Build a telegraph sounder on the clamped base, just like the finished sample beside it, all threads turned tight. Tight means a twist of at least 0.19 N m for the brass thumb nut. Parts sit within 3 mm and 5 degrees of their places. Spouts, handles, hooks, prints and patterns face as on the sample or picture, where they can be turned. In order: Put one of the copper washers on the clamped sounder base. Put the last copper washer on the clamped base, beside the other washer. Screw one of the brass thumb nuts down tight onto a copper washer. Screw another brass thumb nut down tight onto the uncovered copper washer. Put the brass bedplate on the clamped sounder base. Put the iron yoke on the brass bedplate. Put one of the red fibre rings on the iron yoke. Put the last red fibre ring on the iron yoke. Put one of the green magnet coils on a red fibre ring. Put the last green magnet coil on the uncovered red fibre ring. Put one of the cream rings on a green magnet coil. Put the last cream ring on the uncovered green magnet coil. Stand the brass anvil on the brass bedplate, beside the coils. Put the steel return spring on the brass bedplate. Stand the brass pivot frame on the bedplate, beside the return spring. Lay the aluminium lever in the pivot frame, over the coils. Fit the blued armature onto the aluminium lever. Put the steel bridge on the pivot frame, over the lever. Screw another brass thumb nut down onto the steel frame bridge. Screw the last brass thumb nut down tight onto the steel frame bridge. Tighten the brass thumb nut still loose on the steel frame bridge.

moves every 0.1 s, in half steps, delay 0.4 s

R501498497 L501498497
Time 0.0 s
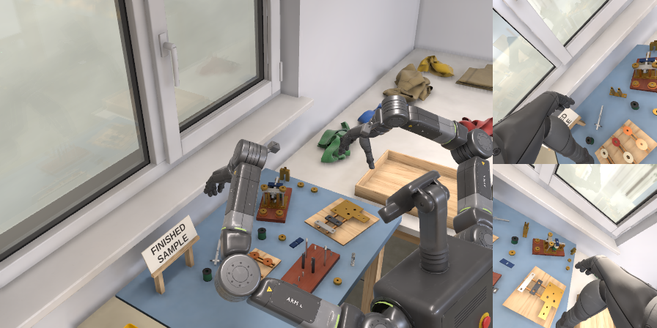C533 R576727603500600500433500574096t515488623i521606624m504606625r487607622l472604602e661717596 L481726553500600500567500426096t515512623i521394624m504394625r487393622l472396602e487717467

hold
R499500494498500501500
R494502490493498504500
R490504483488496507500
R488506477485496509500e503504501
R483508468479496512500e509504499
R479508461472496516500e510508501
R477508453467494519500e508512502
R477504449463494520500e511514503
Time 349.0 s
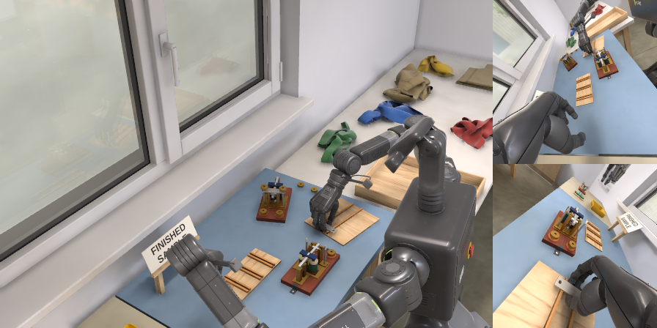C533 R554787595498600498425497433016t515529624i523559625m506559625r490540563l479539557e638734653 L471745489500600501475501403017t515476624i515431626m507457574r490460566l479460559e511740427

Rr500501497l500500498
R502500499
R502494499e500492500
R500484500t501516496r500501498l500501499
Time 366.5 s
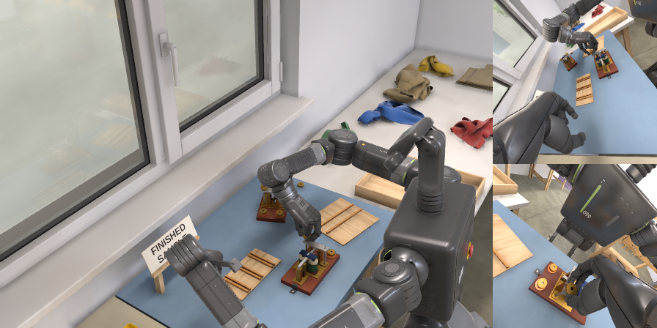C533 R535765558500600500584500446017t515529625i524562626m506559625r489543556l478542551e568727620 L471745488500600501475501403017t515476624i515431626m507457574r490460566l479460559e511740427

Rt503520494i498488496m499493497
Rt503522493i497487496m499492497
Rt503518495i498490497m500494498
R505500504t501506499i499497499m500498499
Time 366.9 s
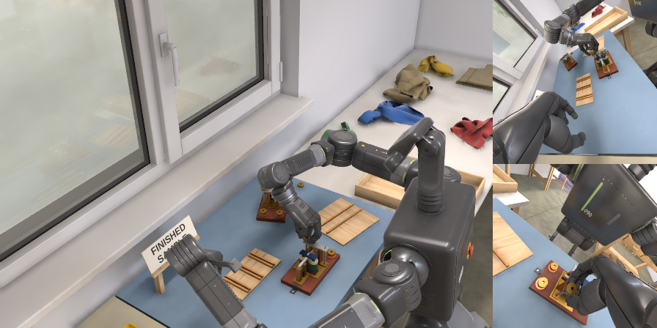C533 R535767558500600500584500446016t514529625i524561626m506559625r489543556l478542551e568728620 L471745488500600501475501403017t515476624i515431626m507457574r490460566l479460559e511740427

R503500505500504500500t500499500i501500500m500501500
R503500505500524500500i500501500m500501500
R503500505501550502500e528496535
R503500505501580502500
R502500503500604500500t501501500e564490564
R501498502498614501500
R501498502499616503500m500496499e580472560
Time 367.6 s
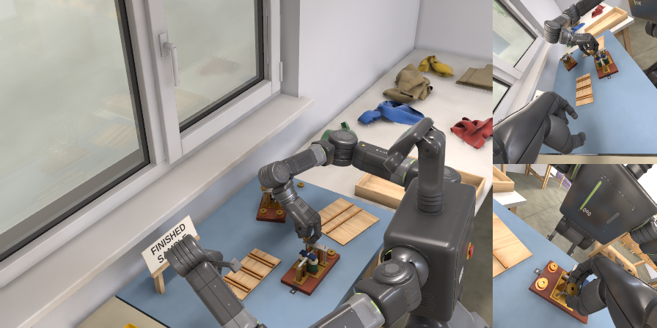C533 R535767559500600500574500432020t514527625i524563626m506561625r489543556l478542551e571728624 L471745488500600501475501403017t515476624i515431626m507457574r490460566l479460559e511740427

R501498502498610501500i500499499
R501496502498602501500m500495498e562440530
R501498502498594501500
R504496502499586503500m500494498
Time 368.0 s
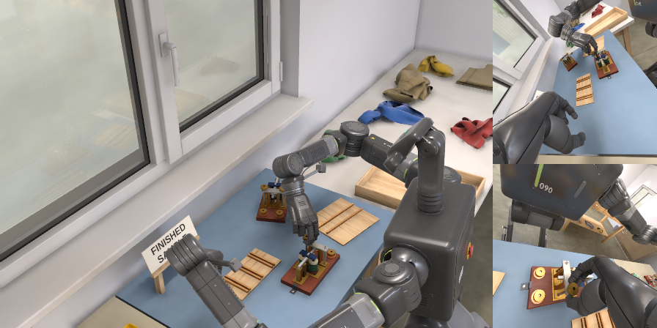C533 R535767559500600501506501400021t515527625i524563626m506563626r489543556l478542551e585725637 L471745489500600501475501403017t515476624i515431626m507457574r490460566l479460559e511740427

R504496502499580503500m500494498e525428492
R504496502498578501500
R504496502500578500500m500494497e497434472
R504498502500578500500i500498500m500493497
